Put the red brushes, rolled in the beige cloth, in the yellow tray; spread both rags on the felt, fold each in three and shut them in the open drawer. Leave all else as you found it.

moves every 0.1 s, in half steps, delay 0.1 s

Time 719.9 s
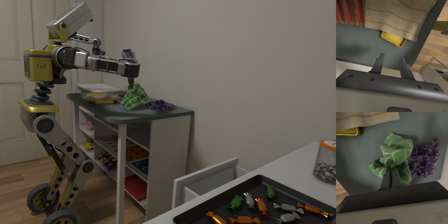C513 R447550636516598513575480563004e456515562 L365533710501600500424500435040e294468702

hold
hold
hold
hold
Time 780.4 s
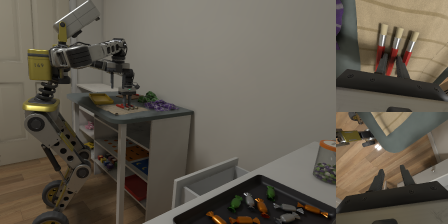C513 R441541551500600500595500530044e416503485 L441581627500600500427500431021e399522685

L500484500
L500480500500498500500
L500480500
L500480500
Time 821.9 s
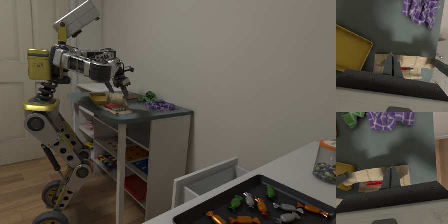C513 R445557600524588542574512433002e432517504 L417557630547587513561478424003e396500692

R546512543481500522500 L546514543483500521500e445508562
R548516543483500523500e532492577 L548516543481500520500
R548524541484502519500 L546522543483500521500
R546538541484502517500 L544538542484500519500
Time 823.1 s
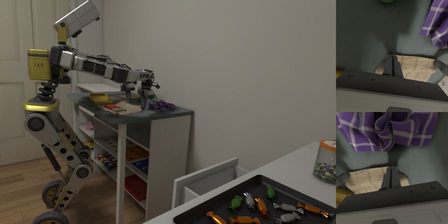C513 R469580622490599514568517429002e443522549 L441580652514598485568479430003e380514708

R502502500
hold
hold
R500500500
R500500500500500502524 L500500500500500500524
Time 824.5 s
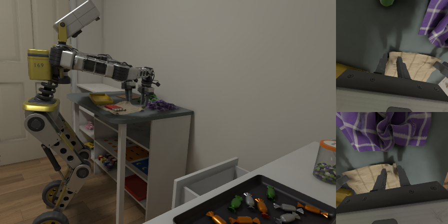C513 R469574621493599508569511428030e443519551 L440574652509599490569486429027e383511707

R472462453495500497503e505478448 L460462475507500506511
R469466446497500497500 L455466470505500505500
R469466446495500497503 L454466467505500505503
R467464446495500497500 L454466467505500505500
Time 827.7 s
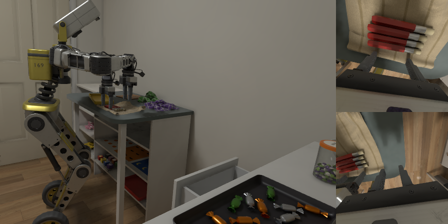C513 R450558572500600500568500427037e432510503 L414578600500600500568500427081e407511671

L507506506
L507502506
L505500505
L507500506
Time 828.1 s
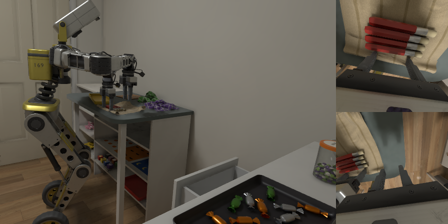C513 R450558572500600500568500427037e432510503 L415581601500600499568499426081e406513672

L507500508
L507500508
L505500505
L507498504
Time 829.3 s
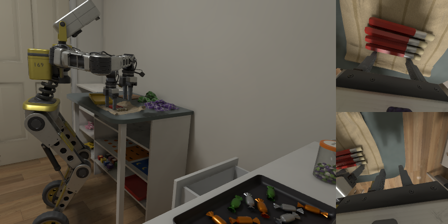C513 R450558572500600500568500427037e432509503 L419581605500600499568499426081e405512674

L507500506
L507500506
L505498505500500500495
L501488504
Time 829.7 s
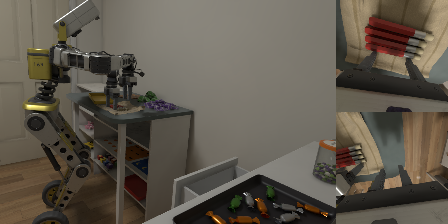C513 R450558572500600500568500427037e432509503 L421581606500600499568500426081e405512675

L498476502500500500495
L496470499
L493470505500500500488
L477470522500502500500
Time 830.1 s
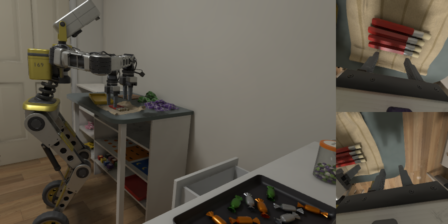C513 R450558572500600500568500427037e432509503 L420576606500600499568499426071e405509676

L460470540500504500488
L450470550500504500500
L450470552502504500488e472470551
L450470552502504500500e468470554
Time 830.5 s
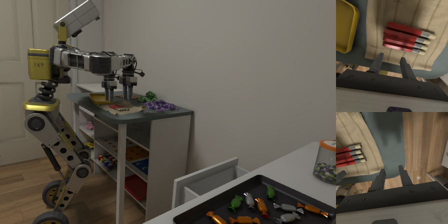C513 R450558572500600500568500427037e432509503 L413570613500600499566499425047e401506685

L452472549500504500500
L469482530
hold
L500500500
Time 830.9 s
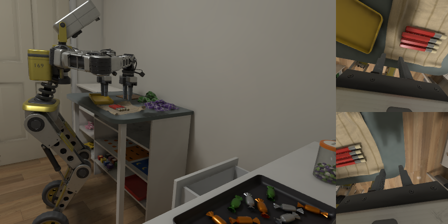C513 R450558572500600500568500427037e432510503 L404565622501600499564499423035e395501694

hold
R495504503500500500503 L500504500502502500504
R475520513500502500500 L501522496
R452536524500506500500 L500542492500500502506
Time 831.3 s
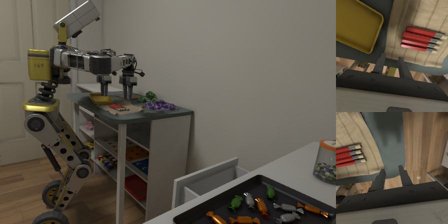C513 R450558573500600500568500427040e432510503 L404565623500600500564499423036e395501694

R440546532500508498500 L500554492500500502500
R442544532500506498500 L500550492502500500500
R463528519500504500500 L499532494
R488508508500502502503 L500512498
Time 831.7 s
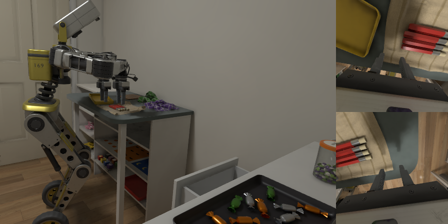C513 R438567578501600500565499424040e434514506 L404574621499600500564501423042e397507692

hold
hold
R500500500
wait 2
L500508500498498500500
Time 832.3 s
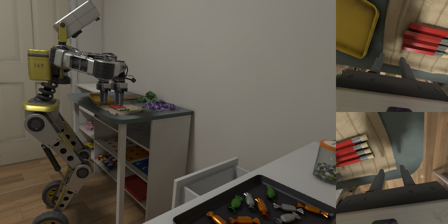C513 R437568579500600500564500423043e435515507 L404576621500600501564501423042e397508691

L500518500
L500526500
L500528498
L500518498
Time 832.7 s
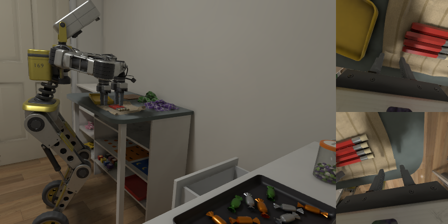C513 R437568579500600500564500423043e435515507 L404580621500600500564500424042e397510691

hold
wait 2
L500502500
L500504500
hold
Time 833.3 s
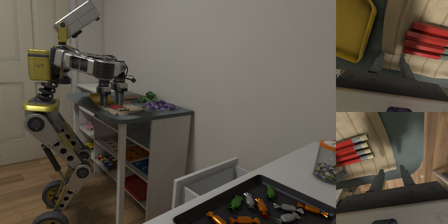C513 R437568579500600500564500423043e435515507 L404582621500600500564500423042e397512691

L500504500
L500504500
L500506500
hold
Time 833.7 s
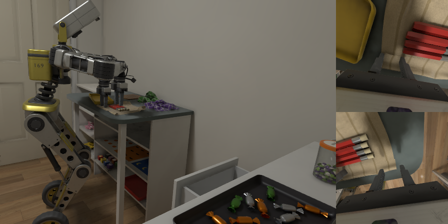C513 R437568579500600500564500423043e435515507 L404582621500600500564500423043e397512691

hold
L500504500500500500490
hold
hold
L500504500500500500497
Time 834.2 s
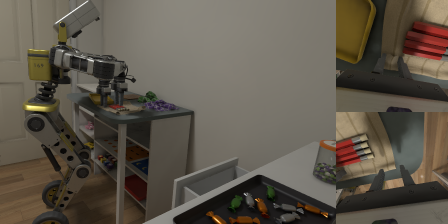C513 R437568579500600500564500423043e435515507 L404582621500600500564500423033e397512691

hold
hold
L500504500500500500490
hold
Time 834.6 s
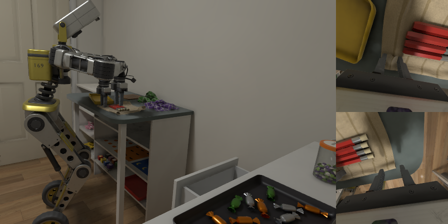C513 R437568579500600500564500423043e435515507 L404582621500600500564500423020e397512691

hold
hold
L500504500498500500490
hold
hold
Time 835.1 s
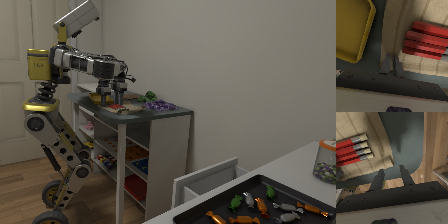C513 R437568579500600500564500423043e435515507 L404582621500600500564500423011e397512691

hold
L500504502500500500495
L500504502500500500495
hold
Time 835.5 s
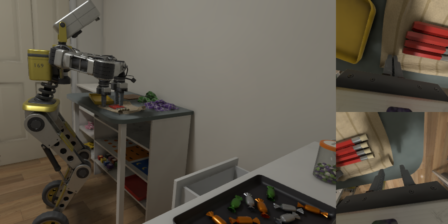C513 R437568579500600500564500423043e435515507 L404582621500600499564499423003e397512691

hold
hold
hold
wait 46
R498516518500490500500 L500502500495500495500
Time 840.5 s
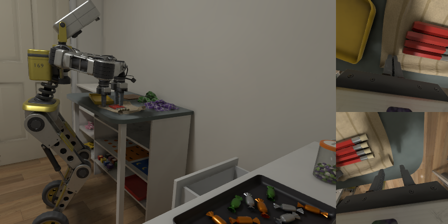C513 R437568579500600500564500423043e435515507 L404582621500600499564499423003e397512691

R496532538500480498500 L500500500490498492500
R494538548500476500500 L502496502486498489500
R494538544502478500500 L500494500487500487500
R496542526502486500500 L500496498481496484500
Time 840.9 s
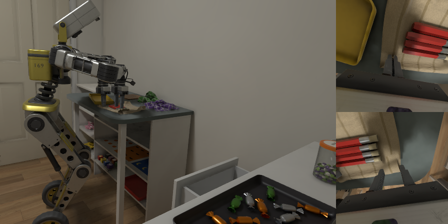C513 R436574587500600500574500433043e437518514 L404582621507599492564490424003e394513695

R498544508 L500498500477492483500
R500530502 L500498500484494488500
hold
R500502500500500500497
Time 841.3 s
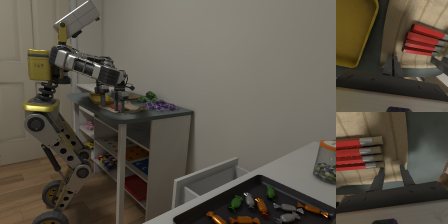C513 R435582589500600500577500436043e438522517 L404581621517597481565474428002e388515702

R500500500500500500496
hold
R500500498500500500503
hold
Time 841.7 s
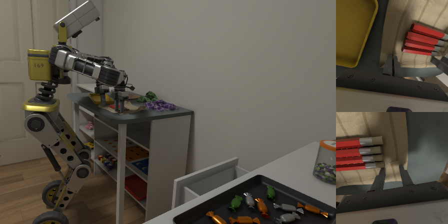C513 R435582589500600500577500436039e438522517 L404581621517597481565474428002e388515702

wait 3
R500502500
R500506500
R500508500
R500506502
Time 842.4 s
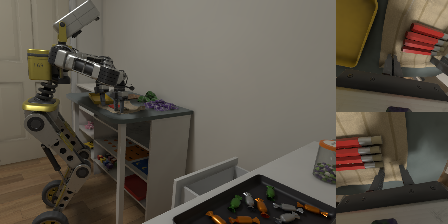C513 R436582589500600500577500436042e438522517 L404581621517597481565474428002e388515702

R500508500
hold
hold
L512498490
L521496480498502502500
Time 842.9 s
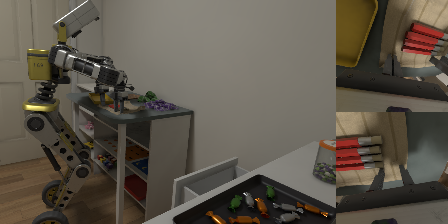C513 R435583589500600500577500436042e438523517 L404581621517597481565474428002e388515702

L516496483
hold
R500508500500500500500
hold
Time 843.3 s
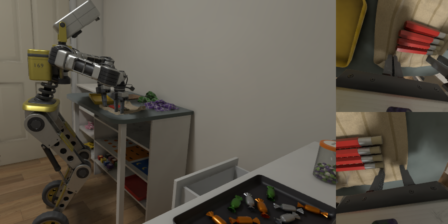C513 R435583589501600500577500436042e438523517 L407581618516597480565474428002e390515700

R500506500500500500490
hold
hold
R500506500500500500497
hold
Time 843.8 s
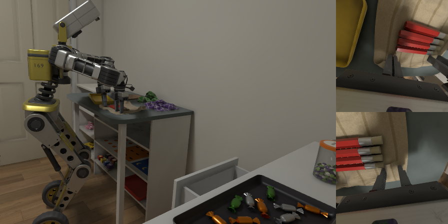C513 R436582589501600500577499436032e438523517 L407581618516597480565474428002e390515700

R500504500
R500504500500500502490
hold
R500506500500500500490
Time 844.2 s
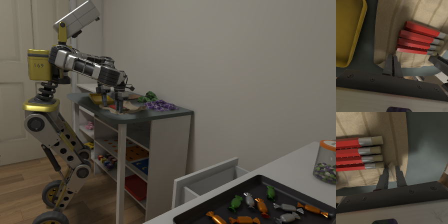C513 R436583589500600500577500436019e438523517 L407581618516597480565474428002e390515700

hold
hold
hold
R498506500500500500495
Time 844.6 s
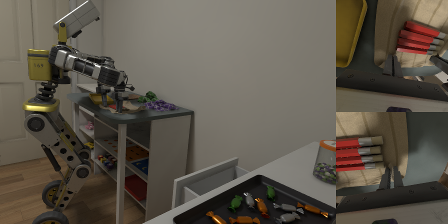C513 R436583589501600500577500436010e438523517 L407581618516597480565474428002e390515700

R498506500500500500495
hold
hold
hold
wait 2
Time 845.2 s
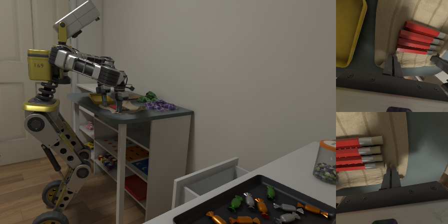C513 R435583589501600500577499436002e438523517 L407581618516597480565474428002e390515700

hold
hold
hold
hold
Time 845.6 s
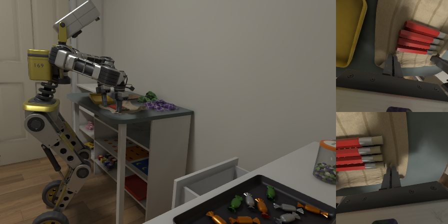C513 R435583589501600500577499436002e438523517 L407581618516597480565474428002e390515700

hold
hold
hold
hold
hold
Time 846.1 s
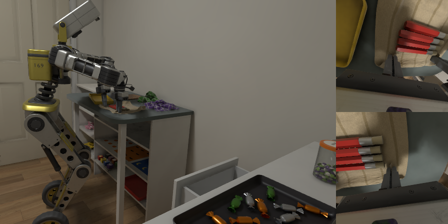C513 R435583589501600500577499436002e438523517 L407581618516597480565474428002e390515700

R500508498
hold
R500506498
hold
hold
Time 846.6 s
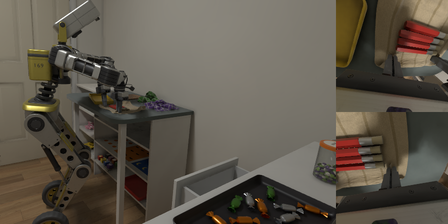C513 R436583589501600500577500436002e438523517 L407581618516597480565474428003e390515700

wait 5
R500508498
hold
R500506498
hold
hold
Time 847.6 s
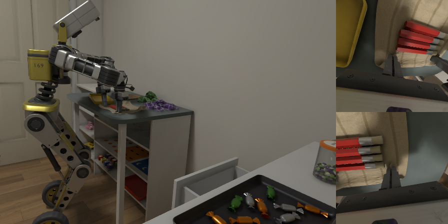C513 R436583589501600500577500436002e438523517 L407581618516597480565474428003e390515700

hold
hold
hold
R500508498
hold
R500506498
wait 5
R500508498
hold
R500506498
hold
